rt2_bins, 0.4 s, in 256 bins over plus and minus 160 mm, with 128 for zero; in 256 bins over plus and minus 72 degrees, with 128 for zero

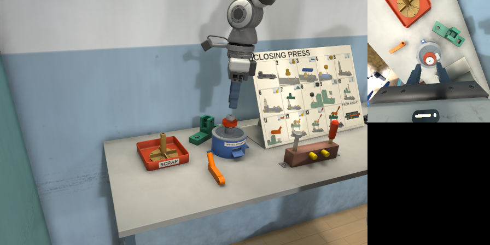R 519 13 156, 5 4 -100, 46 -89 -2, 38. Camera 229 680 408, 51 -76 -40, -83 -56 0

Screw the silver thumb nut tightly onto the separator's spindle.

0 116 130 153 140 111 146 93
